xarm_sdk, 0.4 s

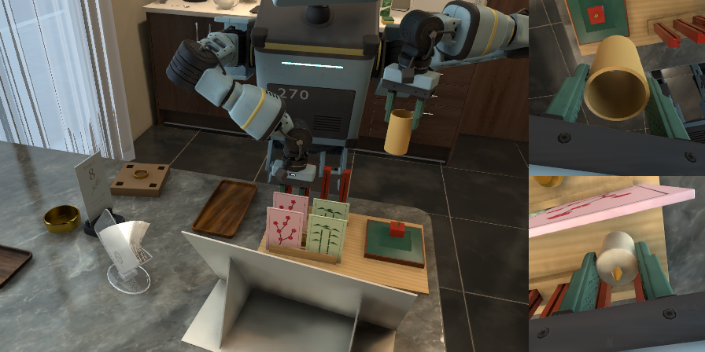R 383 -15 75, 8 0 -100, -9 -100 0, 37. L 384 230 357, 0 0 -100, -47 -88 0, 54. Base. Camera 1364 49 783, -84 -12 -53, -16 99 3
right.set_servo_cartesian([383.4, -15.2, 74.5, -179.8, -4.3, -5.2])
right.set_gripper_position(286)
left.set_servo_cartesian([383.7, 230.1, 357.2, -180.0, -0.2, -28.2])
left.set_gripper_position(416)
base.move(0.0, 0.0, 0.0)

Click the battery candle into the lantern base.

right.set_servo_cartesian([384.1, -57.9, 161.4, -180.3, -3.4, 1.5])
right.set_gripper_position(207)
left.set_servo_cartesian([383.5, 230.1, 357.4, -179.9, -0.3, -28.2])
left.set_gripper_position(340)
base.move(-0.3, -0.1, 0.0)
